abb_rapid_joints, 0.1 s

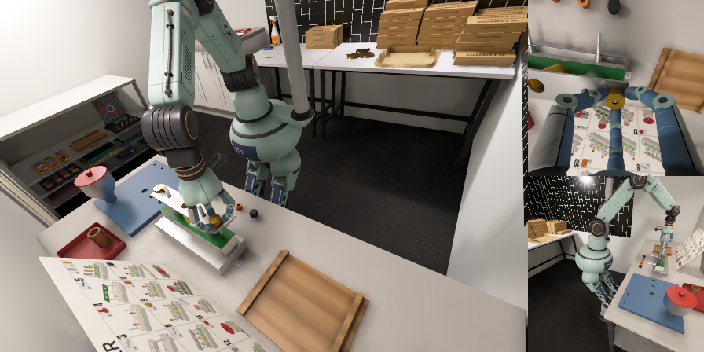R joints -34 31 88 -6 54 -35, 447 302 963, 0 0 -100, 32 95 0, 29, tips 0 -22 147, 20 12 147, -20 11 147. Torso joints 270. Base. Camera 616 687 1397, -52 -56 -65, -62 77 -17
MoveAbsJ [-33.6,31.1,88.1,-5.6,54.0,-34.5], vmax, fine, tool0;
g_MoveTo 29.2;
Set_thumb [0.0,-22.3,146.7];
Set_index [19.8,11.5,146.6];
Set_middle [-19.6,11.4,147.1];
Set_torso [270.1];
Set_base [0.0,0.0,0.0];

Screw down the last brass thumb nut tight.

MoveAbsJ [-33.6,31.1,88.3,-5.6,53.9,-34.3], vmax, fine, tool0;
g_MoveTo 24.3;
Set_thumb [0.0,-21.9,146.5];
Set_index [14.4,8.5,146.6];
Set_middle [-19.0,11.1,146.2];
Set_base [0.0,0.1,0.0];
